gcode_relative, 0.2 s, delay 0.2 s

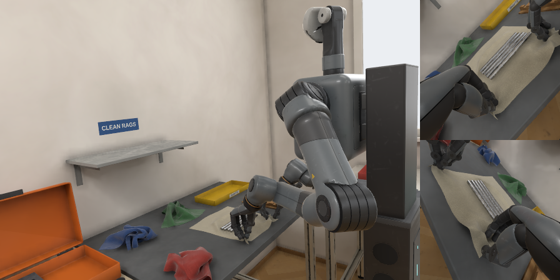R 331 -44 15, 3 2 -100, 83 55 4, 16, tips 18 34 122, 25 66 124, 6 68 124, -14 65 121. L 302 169 30, 0 0 -100, -99 16 0, 0, tips 14 -43 123, 23 -47 124, 6 -51 125, -13 -47 121. Base. Camera -297 927 502, 69 -71 -13, -72 -69 -8

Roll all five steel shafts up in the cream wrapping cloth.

T1 G91 G1 X0.5 Y0.4 Z0.3 A0.0 B0.0 C0.0 S22.9
T1 M100 (thumb) -0.1 -0.9 -0.1
T1 M100 (ring) 0.3 2.1 0.0
T2 G91 G1 X0.0 Y0.0 Z0.0 A0.0 B0.0 C0.0 S0.2
